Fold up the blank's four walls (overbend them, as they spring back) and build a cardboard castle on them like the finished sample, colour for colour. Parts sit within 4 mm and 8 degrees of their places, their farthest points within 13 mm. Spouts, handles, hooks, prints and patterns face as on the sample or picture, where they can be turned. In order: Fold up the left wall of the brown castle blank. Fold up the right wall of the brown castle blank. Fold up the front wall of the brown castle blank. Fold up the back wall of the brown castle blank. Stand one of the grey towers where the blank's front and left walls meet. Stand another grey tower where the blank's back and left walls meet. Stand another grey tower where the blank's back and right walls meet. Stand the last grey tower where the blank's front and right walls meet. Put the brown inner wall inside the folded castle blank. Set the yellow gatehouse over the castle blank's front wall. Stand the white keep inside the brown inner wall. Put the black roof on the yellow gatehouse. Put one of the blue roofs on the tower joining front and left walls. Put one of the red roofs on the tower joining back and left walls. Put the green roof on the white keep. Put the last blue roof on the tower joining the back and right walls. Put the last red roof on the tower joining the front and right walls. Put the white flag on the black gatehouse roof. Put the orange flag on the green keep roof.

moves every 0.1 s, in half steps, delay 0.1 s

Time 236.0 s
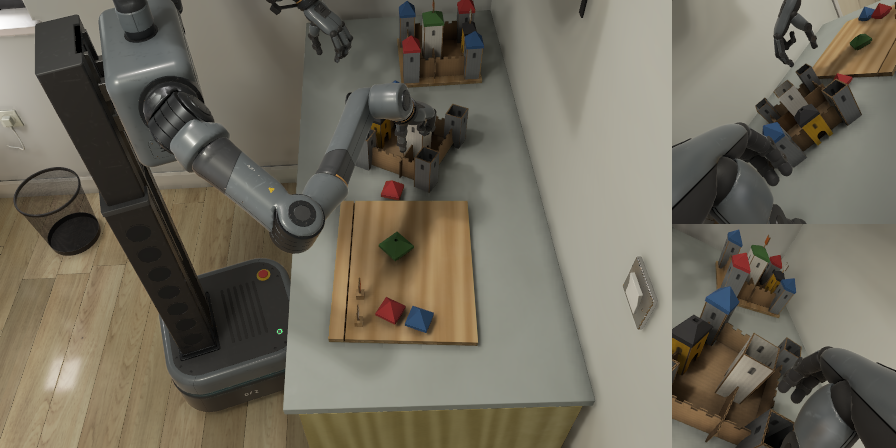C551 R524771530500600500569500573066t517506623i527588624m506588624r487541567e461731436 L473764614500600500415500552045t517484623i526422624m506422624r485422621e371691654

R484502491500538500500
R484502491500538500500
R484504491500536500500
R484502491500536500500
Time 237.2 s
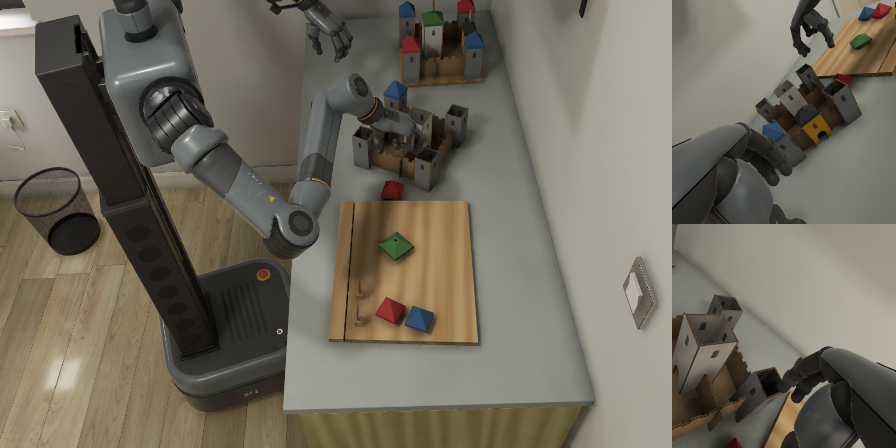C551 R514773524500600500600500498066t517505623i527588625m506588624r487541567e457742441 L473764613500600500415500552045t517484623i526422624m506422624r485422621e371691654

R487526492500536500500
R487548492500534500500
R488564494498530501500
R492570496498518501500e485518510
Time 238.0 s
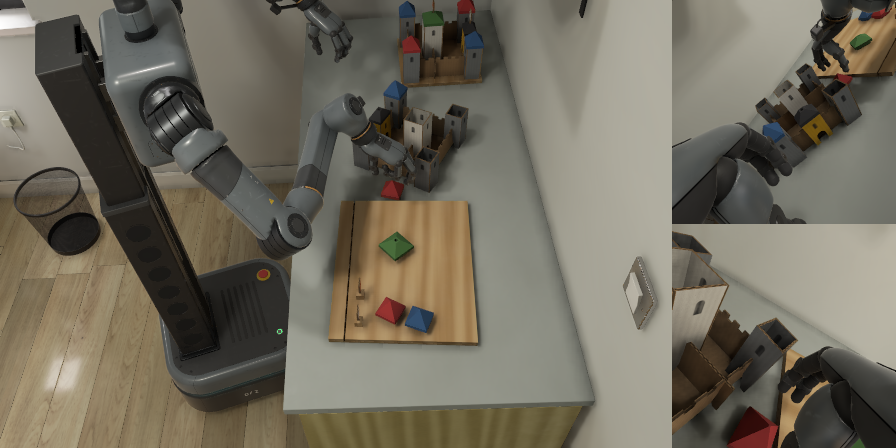C551 R510793522500600499594500466066t517505623i527588625m506588624r487541567e452751447 L473764613500600500415500552045t517484623i526422624m506422624r485422621e371691654

R498504501
hold
hold
R502506499
R502516499t500502500i500498500m500498500
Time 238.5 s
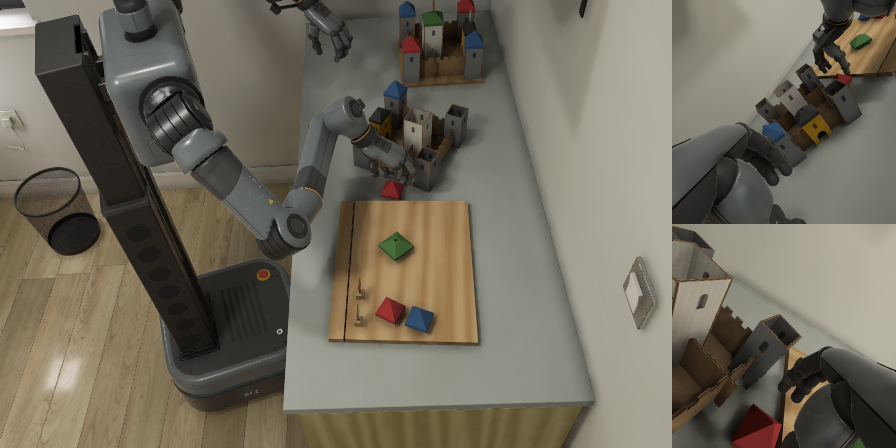C551 R510795522500600499594500466066t517505623i527588625m506588624r487541567e451752447 L473764614500600500415500552045t517484623i526422624m506422624r485422621e371691654

R500530500500502500500t500506500r500500499
R500538500t500502500r500499500
R500538500
R500536500t500502500i500497500m500497500
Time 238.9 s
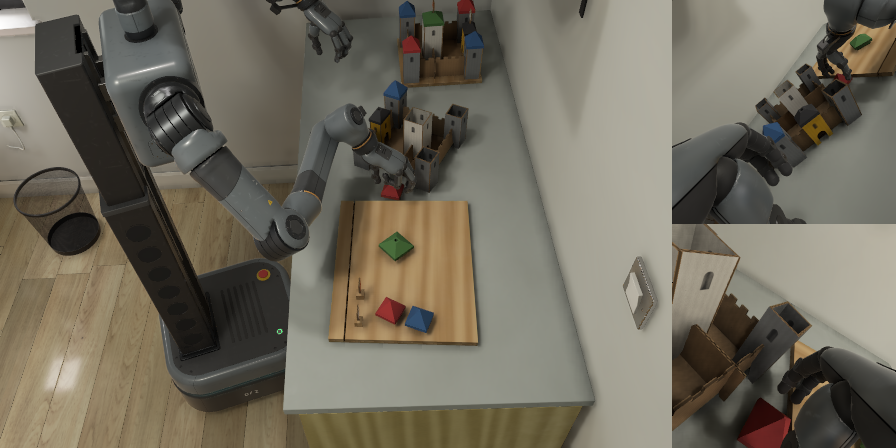C551 R510801522500600499594500465061t517509623i527586625m506586625r487540566e450753448 L473764614500600500415500552045t517484623i526422624m506422624r485422621e371691654

R500530500t500503500i500498500m500499500
R500522500t500508500i500497500m500497500r500501498
Rt500501500i500499500m500499500r500501500
Rt500504500i500497500m500497500r500500499
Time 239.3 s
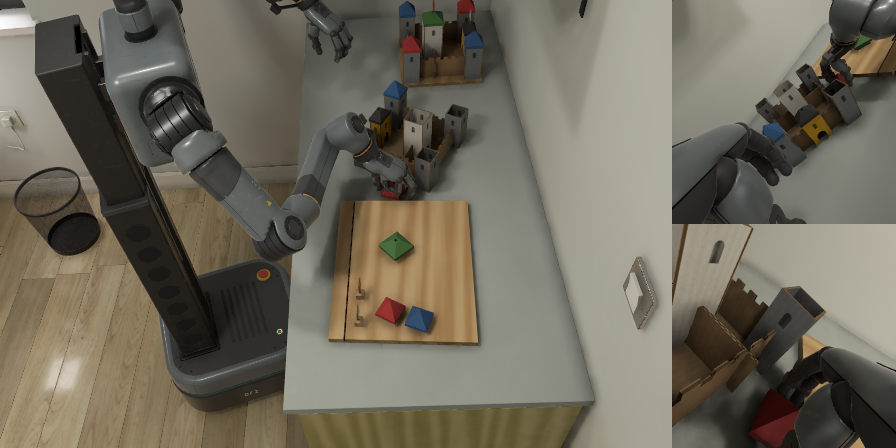C551 R510807522500600499594500466054t517513623i527584625m506584625r487540566e449755449 L473764614500600500415500552045t517484623i526422624m506422624r485422621e371691654

Rt500498500i500499500m500499500r500500501
Rt500498500
R500500500t500502500i500497500m500497500
Rt500505500i500495500m500495500
Rm500495500
Rt500504500i500495500m500495500
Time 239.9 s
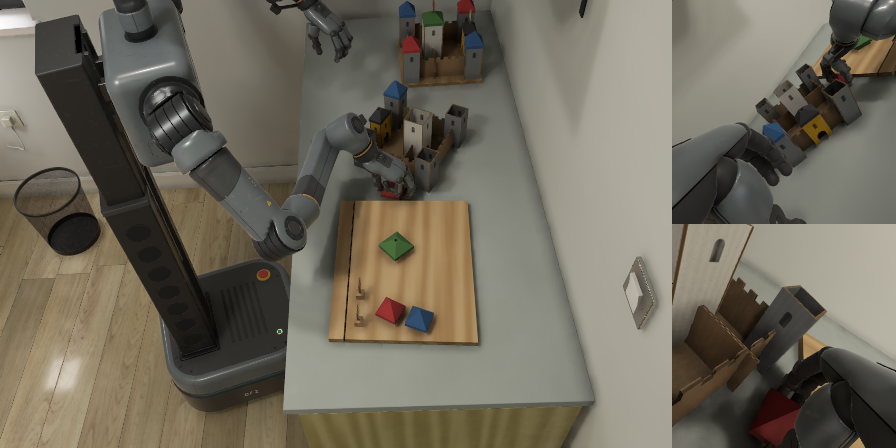C551 R510807522500600499594500466047t517515623i526579625m506579625r487540566e449755449 L473764614500600500415500552045t517484623i526422624m506422624r485422621e371691654

Rt500501500i500499500m500499500
Rt500505500i500498500m500498500r500500499
Rt501510499i500497500m500497499r500500497
Rt501511499i500496500m500496499
Rt501511498i500494499m500494498r500500497
R500494500r500500497
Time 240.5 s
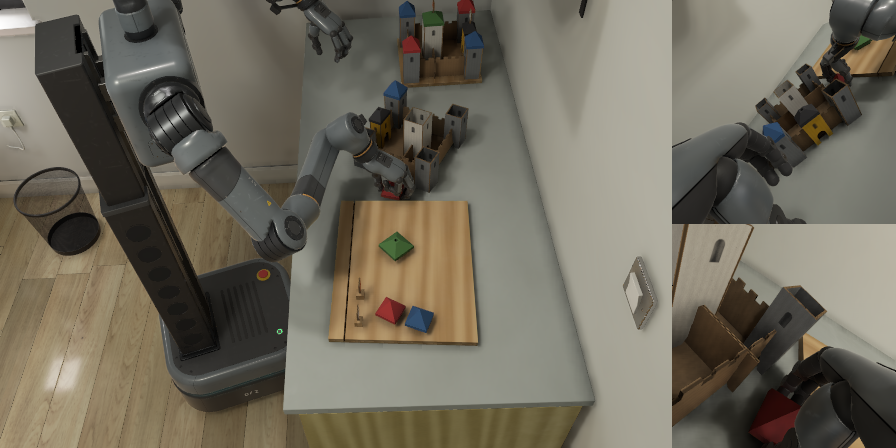C551 R510807522500600499594500466045t517517624i526578625m506578625r487541564e449755449 L473764614500600500415500552045t517484623i526422624m506422624r485422621e371691654

R500488500m500494499r500500497
R500478500r500500497e507492495
R499472498e509490496
R499476498r500501497
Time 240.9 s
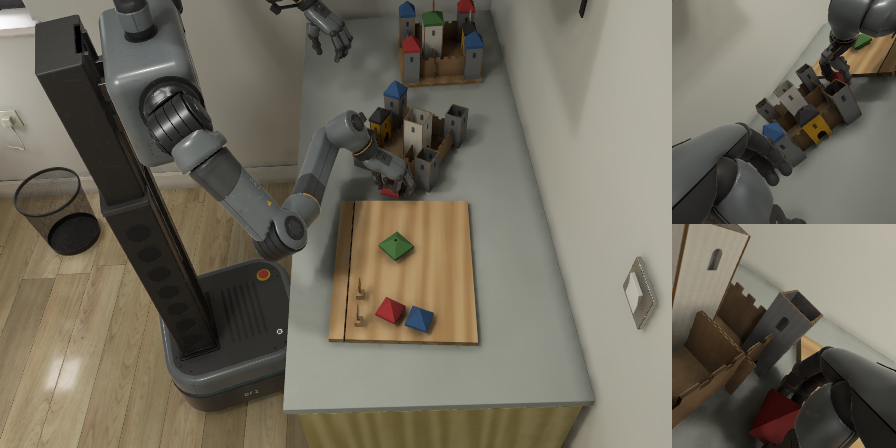C551 R510805522500600500594500466045t517516623i526577624m506578625r487541560e449754448 L473764614500600500415500552045t517484623i526422624m506422624r485422621e371691654

R500484500
R500492500
Rt500511499r500501499
hold
